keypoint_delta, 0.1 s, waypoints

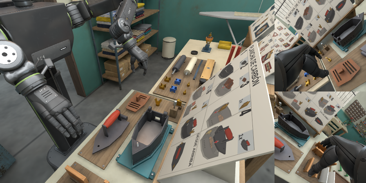R -205 314 280, 0 100 0, 88 0 -48, 81, tips 13 -10 103, 18 89 104, 3 90 105, -11 90 102, -24 88 86. L -2 350 603, 0 100 0, -87 0 49, 27, tips 13 -10 105, 13 -63 105, 5 -36 62, -9 -34 56, -18 -33 50. Base. Camera 533, -2 61 79, 100 4 0

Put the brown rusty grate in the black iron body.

R493515499497499500498500502t500500500 L487583494515501491484501510t501484497i502517496m500500498r500500498l500500498 B500499500
